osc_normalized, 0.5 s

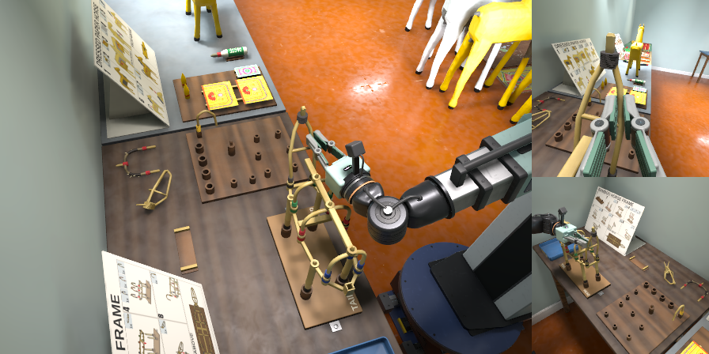R 606 -195 287, 22 -97 -2, -96 -22 14, 7. Base. Camera 884 317 884, -20 -59 -79, -96 29 3

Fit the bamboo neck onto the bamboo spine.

[0.000, 0.000, 0.000, -0.006, -0.003, -0.001, 0.55, 0.000, 0.000, 0.000]
